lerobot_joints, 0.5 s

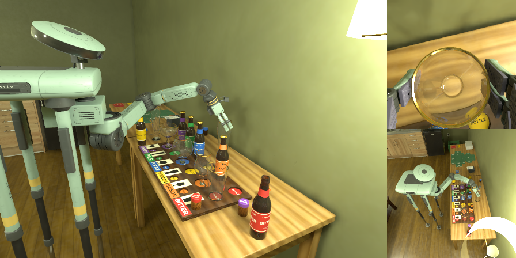R joints -60 104 72 98 92 79 -35, 837 71 227, 53 -5 -85, -10 -99 -1, 80. Torso joints 595. Base. Camera 310 -991 602, 29 90 -33, 95 -30 2
{"j1.pos": -60.5, "j2.pos": 103.6, "j3.pos": 71.8, "j4.pos": 97.6, "j5.pos": 92.3, "j6.pos": 79.3, "j7.pos": -34.5, "grip.pos": 67, "t1.pos": 594.7, "forward.pos": 0.0, "left.pos": 0.0, "turn_left.pos": 0.0}

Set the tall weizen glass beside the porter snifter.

{"j1.pos": -63.1, "j2.pos": 106.3, "j3.pos": 67.7, "j4.pos": 111.3, "j5.pos": 89.8, "j6.pos": 81.9, "j7.pos": -46.6, "grip.pos": 58, "t1.pos": 594.9, "forward.pos": 0.0, "left.pos": 0.0, "turn_left.pos": 0.0}
